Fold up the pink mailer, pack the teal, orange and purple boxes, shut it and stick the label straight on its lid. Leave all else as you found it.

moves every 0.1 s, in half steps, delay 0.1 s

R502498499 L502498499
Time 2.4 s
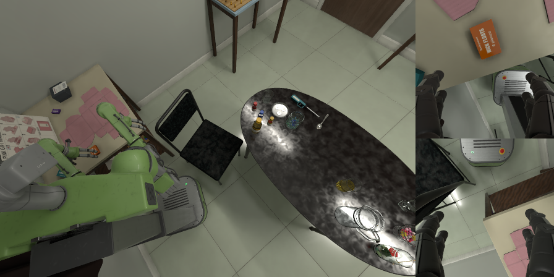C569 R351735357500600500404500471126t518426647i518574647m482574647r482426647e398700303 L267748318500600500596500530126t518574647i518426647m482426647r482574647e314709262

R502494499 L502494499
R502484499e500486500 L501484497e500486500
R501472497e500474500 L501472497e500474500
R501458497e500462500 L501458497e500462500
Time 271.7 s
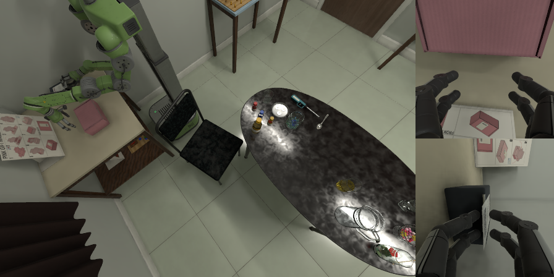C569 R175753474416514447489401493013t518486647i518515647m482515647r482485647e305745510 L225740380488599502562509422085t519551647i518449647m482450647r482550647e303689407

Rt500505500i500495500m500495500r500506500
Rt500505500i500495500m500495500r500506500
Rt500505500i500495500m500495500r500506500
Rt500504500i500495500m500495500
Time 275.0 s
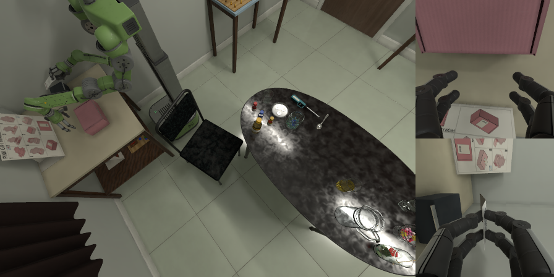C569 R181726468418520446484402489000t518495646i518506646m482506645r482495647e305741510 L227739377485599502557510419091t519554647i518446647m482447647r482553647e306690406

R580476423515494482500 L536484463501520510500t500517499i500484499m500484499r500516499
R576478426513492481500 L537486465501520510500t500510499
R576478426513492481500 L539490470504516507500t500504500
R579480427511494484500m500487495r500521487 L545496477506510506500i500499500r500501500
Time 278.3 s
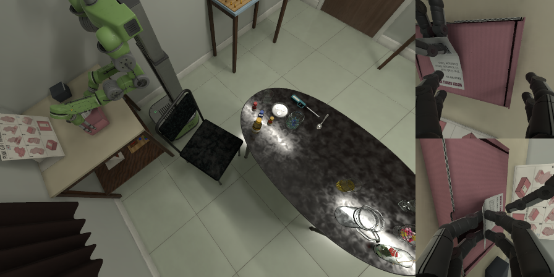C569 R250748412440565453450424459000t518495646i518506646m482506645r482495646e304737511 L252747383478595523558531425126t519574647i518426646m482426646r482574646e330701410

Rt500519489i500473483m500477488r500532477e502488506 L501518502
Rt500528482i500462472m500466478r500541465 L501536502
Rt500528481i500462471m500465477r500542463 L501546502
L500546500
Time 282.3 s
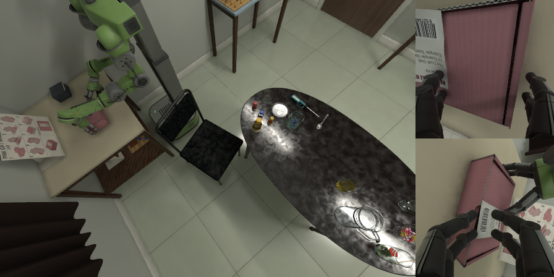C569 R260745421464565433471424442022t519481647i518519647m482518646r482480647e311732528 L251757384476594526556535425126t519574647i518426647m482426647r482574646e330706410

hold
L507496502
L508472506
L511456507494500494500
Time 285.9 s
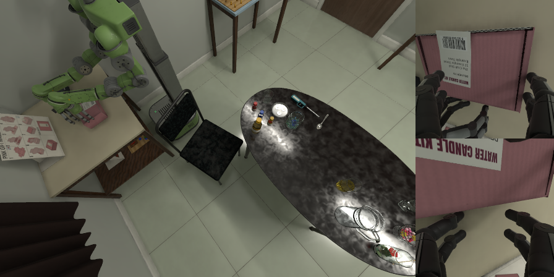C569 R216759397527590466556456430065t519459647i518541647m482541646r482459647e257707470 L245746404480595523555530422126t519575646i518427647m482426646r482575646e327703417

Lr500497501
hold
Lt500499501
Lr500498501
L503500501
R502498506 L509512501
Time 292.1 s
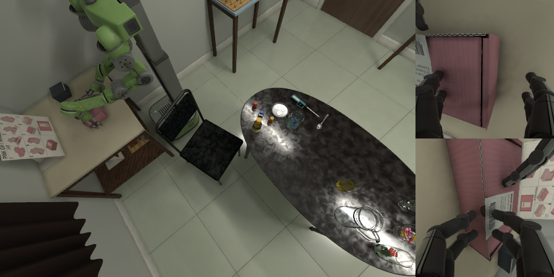C569 R251752434437565457446424464022t519481647i518519646m482520647r482480647e309727534 L255757394478595523558532425126t519574647i518426647m482426647r482574647e335709416

R488494502500484500500
R496490499500490500500
R500486500
R502486499
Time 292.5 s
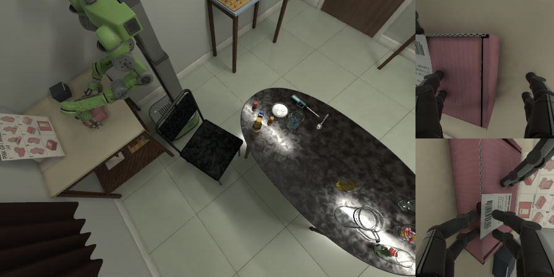C569 R249752434442565451450424459022t519481647i518519646m482520647r482480647e313726535 L255757394478595523558532425126t519574647i518426647m482426647r482574647e335709416

R500486500r500502499
R500486500500502500500
R499486498500504500500 Lm500502501
R497488497
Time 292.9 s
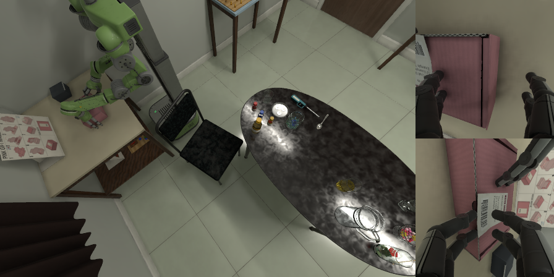C569 R249749434441565452450424459022t519481647i518519646m482520647r482480647e313726534 L255757394478595523558532425126t519574647i518426647m482426647r482574647e335709416

R494490496
R494492494r500503499
R494494494r500504499
Rr500505499
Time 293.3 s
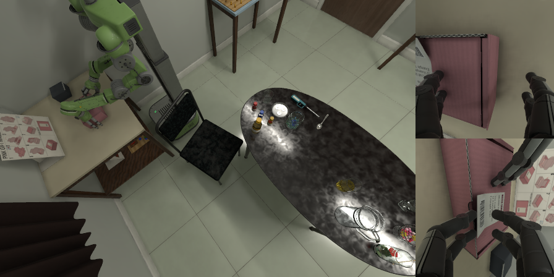C569 R247747433441565453449424459023t519480647i518519646m482520647r482478647e312726532 L255757394478595523558532425126t519574647i518426647m482426647r482574647e335709416

Rr500506499
Rt500501500
Rr500507499 Li500503501
Rr500504499 Lm500503501
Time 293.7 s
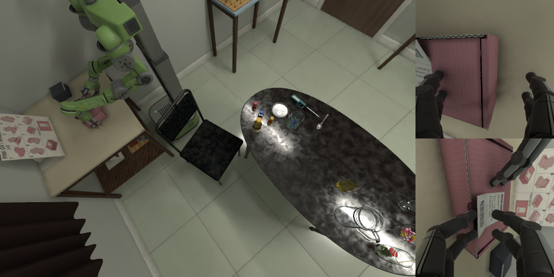C569 R247747433441565453449424459023t518480647i518519646m482520647r482481646e312726531 L255757394478595523558532425126t519574647i518426647m482426647r482574647e335709416

R500496500500502500500r500499500
R498494501501504497500e496506487
R497490497503504495500t500502499r500497501e492508475
R496488493506504494500e489508468
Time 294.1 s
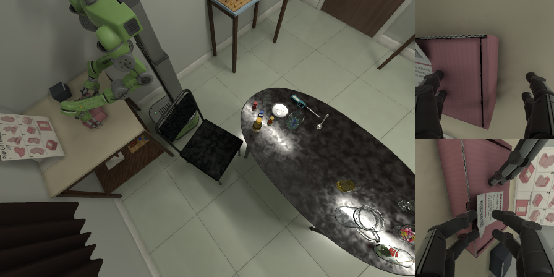C569 R247746433441566454448425460022t518481647i518519646m482520647r482482646e312726530 L255757394478595523558532425126t519574647i518426647m482426647r482574647e335709416

R496488493506504494500t500500499e489502466
R493490492506502492500t500499500e490500470
R493498492506500492500e490500470
R492504490506500492500
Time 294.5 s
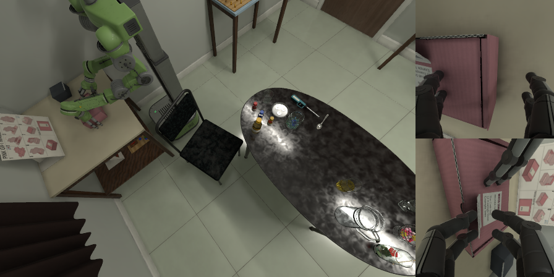C569 R245744431444571458443430458022t518481646i518519646m482520647r482481647e309727524 L255757394478595523558532425126t519574647i518426647m482426647r482574647e335709416

R492510490504500494500
R493508492503500497500
R497506497
hold
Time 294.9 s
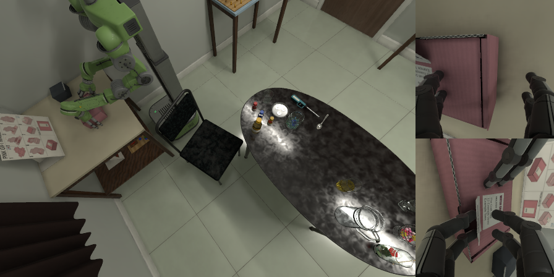C569 R243746429446574460440433456022t518481646i518519646m482520647r482481647e308728519 L255757394478595523558532425126t519574647i518426647m482426647r482574647e335709416

R502500499
hold
Rt500502500i500497500m500497500r500503500
R503502503503500497500t500504500i500495500m500495500r500506500
R506504504504498492500
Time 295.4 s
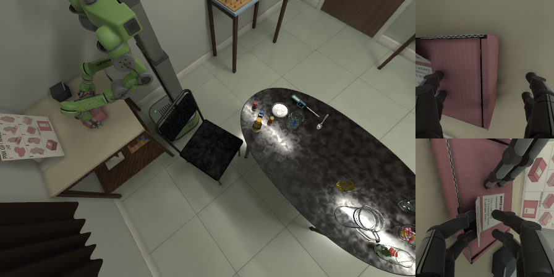C569 R243746429446574460440433455022t518481646i518519647m482519647r482481647e308728519 L255757394478595523558532425126t519574647i518426647m482426647r482574647e335709416

R506502504506498492500t500504500i500495500m500495500r500506500
R505502503506500492500t500504500i500495500m500495500r500506500
R503502503506500492500t500504500i500495500m500495500r500506500
R503502503506500494500t500504500i500495500m500495500r500506499
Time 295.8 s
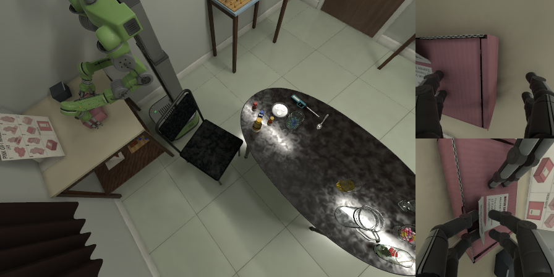C569 R244747429450578462438437453012t518485646i518514647m482514647r482487647e307727517 L255757394478595523558532425126t519574647i518426647m482426647r482574647e335709416

R503500501504500494500t500504500i500495500m500495500r500506499
R502500499503500495500t500504500i500495500m500495500
R500498500503500495500t500504500i500495500m500495500r500503500
R500498500505500496500t500504500m500499499
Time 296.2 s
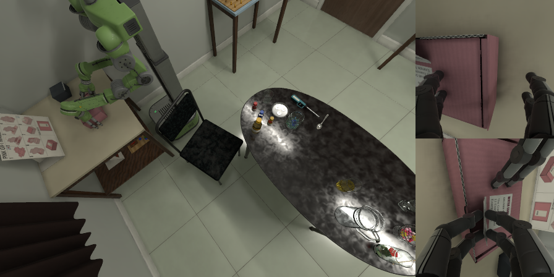C569 R245748430454582465435443451001t518491646i518508647m482509647r482494647e306726515 L255757394478595523558532425126t519574647i518426647m482426647r482574647e335709416

R499496498509500491500t500501499i500496498m500495498r500504498
R497494497512500485500t500506497i500488494m500488494r500512494
R497490497510500486500t500511494i500481489m500481490r500518490
R499488498507500489500t500513494i500480489m500479489r500521489
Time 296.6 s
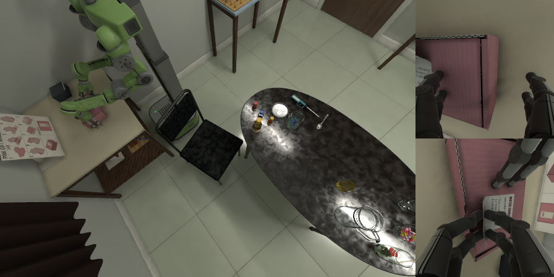C569 R244747429459586469432448448000t518492646i518506647m482508647r482494647e303724510 L255757395478595523558532425126t519574647i518426647m482426647r482574647e335709416

R500488500t500512494m500480490r500520489
R500486500
R500488500
R500490500m500482491
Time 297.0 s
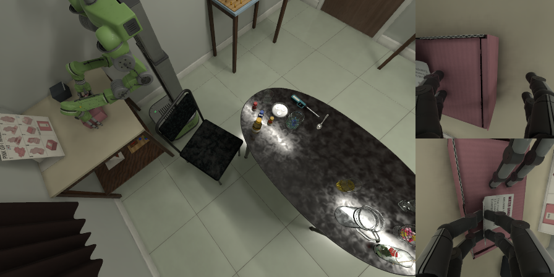C569 R244745429464589473429455446000t518494646i518505646m482506646r482495646e302721507 L255757394478595523558532425126t519574647i518426647m482426647r482574647e335709416

hold
hold
hold
R500490500
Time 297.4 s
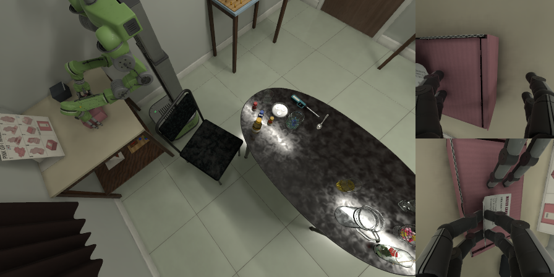C569 R244744429464589473429455446000t518494646i518505646m482506646r482495646e301721506 L255757394478595523558532425126t519574647i518426647m482426647r482574647e335709416

R497482497
R492478494
R491478492
R491478491
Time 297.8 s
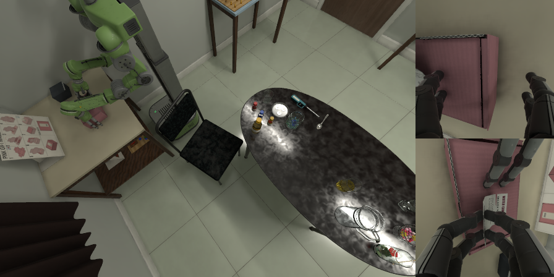C569 R243741428464589473429455446000t518494646i518505646m482506646r482495646e300720505 L255757394478595523558532425126t519574647i518426647m482426647r482574647e335709416

R491478492e487496481
R494480496497500503500e492504488 Le498500501
R499478498494500508500
R502478499491500511500
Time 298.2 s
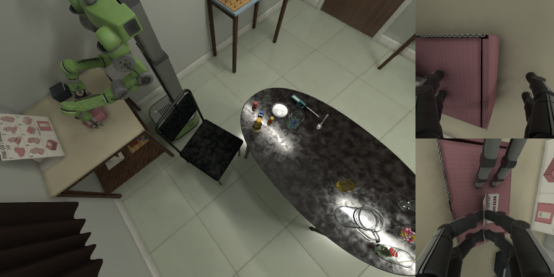C569 R240738426464589472429455447000t518494646i518505646m482506646r482495646e298719501 L255757395478595524558532425126t519574647i518426647m482426646r482574647e335709416

R505482503491500511500 L503502501
R503492503494500508500 Lm500503502
hold
hold
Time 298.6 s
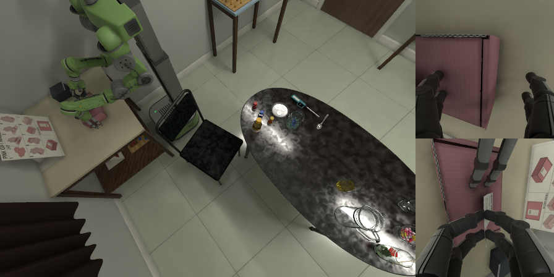C569 R240734426457585468432447449000t519494645i518505646m482506646r482495646e300721504 L255756395478595523558532425126t519574647i518426647m482426647r482574647e335709416

hold
R506490506493498511500
R509482509485496520500
R507482508478496528500 Lm500504501
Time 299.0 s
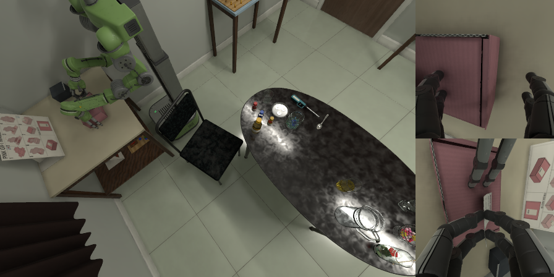C569 R241734426455583466434444450000t519494645i518505646m482506646r482495646e301722505 L255757394478595523558532425126t519574647i518426647m482426647r482574647e335709416

R501488502475498532500 L502498499
R494500496473498534500 L496478495
R489512493473498534500 L492458488
R489524493477498531500 L489456487498502501500i500500499m500500499
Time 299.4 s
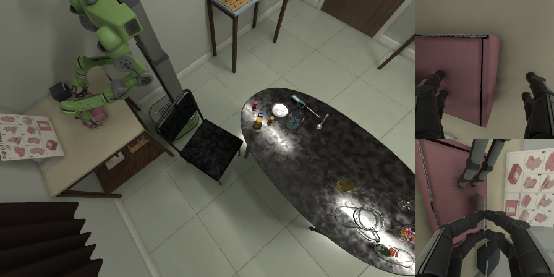C569 R241731427442567454447426458000t519494645i518505646m482506646r482495646e306729516 L255756394479595523558531425126t519574647i518427647m482427647r482574647e335708416

R491532492479500526500 L490472489i500498499m500498499
R497536497486500515500 L490482489m500497499
R504536501494500506500 L490484489
R510538505501500497500 L495488491
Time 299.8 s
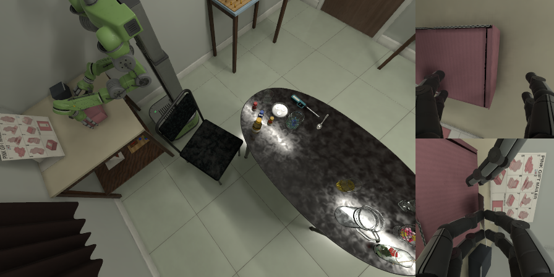C569 R238737425431546445464411471000t519494645i518505646m482506646r482495646e310733526 L252749391479595523557531424126t519574647i518427647m482427647r482574647e331704414

R513540508506500492500 L497496499
R512536511512500485500 L488500515e490506501
R509530508518500477500 L476502529e482508504
R506520504518500477500 L467502534
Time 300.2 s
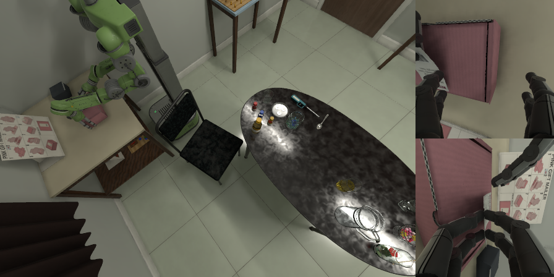C569 R240745426433551446460414468000t519494645i518505646m482506646r482495646e311733528 L250747391479595523557531424126t519574647i518426646m482426647r482574647e330704413

R503510503513500483500 L467502532
R503504503508500491500 L473504528
L480502523
L490500514
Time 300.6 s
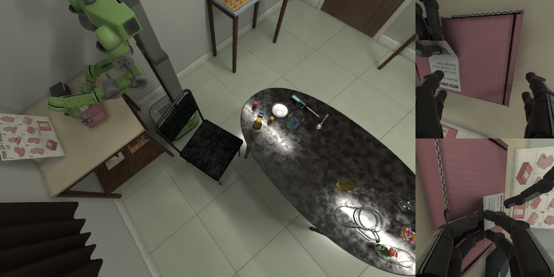C569 R241748427440564452450423460000t519494645i518505646m482506646r482495646e310731523 L243748397479595523558530424126t519574647i518426646m482426647r482574647e325704414

hold
hold
hold
hold
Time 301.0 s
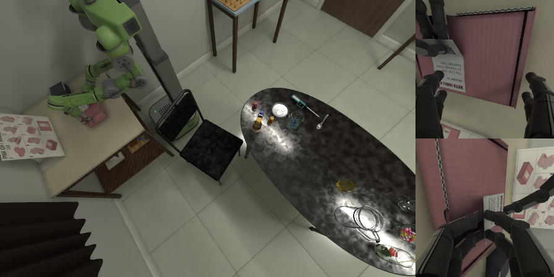C569 R241748427440564452450423460000t519494645i518505646m482506646r482495646e310731523 L242748399479595523557531424126t519574647i518426646m482426647r482574647e325704415

R505498503t500514492i500476486m500478488r500524486 L503516508
Rt500523486i500465475m500466477r500535475 L504530513
R505498503t500527482i500460468m500461471r500540468 L504536511
Rr500540468 L504528505
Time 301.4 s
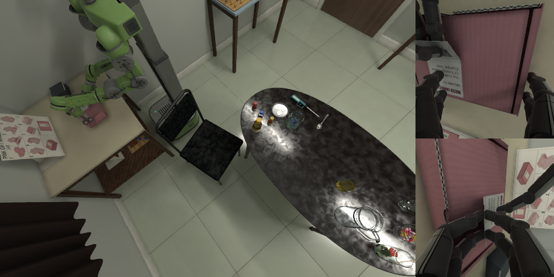C569 R241748427440564452450423460000t519495645i518505646m482506646r482495646e310731524 L242753401479595523557531424126t519574647i518426646m482426647r482574647e325706416

Ri500460468m500461471 L503524501
R503500501 L503516501
L503510501
Li500502501
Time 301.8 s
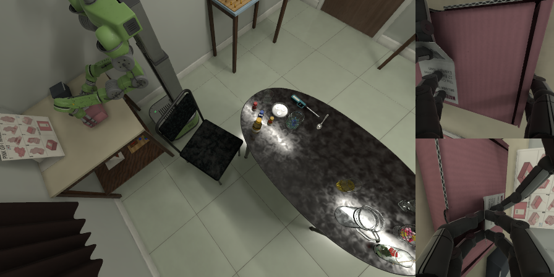C569 R241748427440564452450424460000t519495645i518505646m482505646r482496646e310731524 L242756401478595523557532424126t519574647i518424646m482425646r482574647e326708416

L501506502499500498500
L501508502i500503502m500502501
L501514502m500503501
Rt500521488i500468478m500469480r500532478 L503518501i500504502
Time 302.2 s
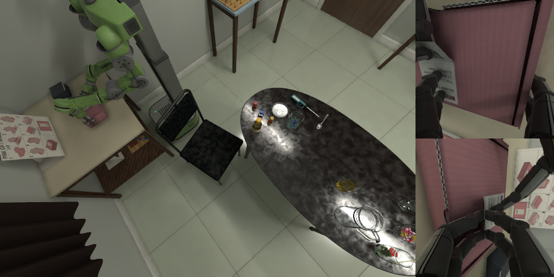C569 R241748427440564452450423460000t519495645i518505646m482505646r482496646e310731524 L242757401478594524557533424126t519574647i518423646m482424646r482574647e326708416

Rt500507496i500488494m500488494r500512494 L503518501i500506503
R503494501t500499500i500501500m500501500r500499500 Li500507503m500505502
Rt500499500 Li500509504m500507503
Rt500499500i500502500m500502500r500499500 L501514504i500510504
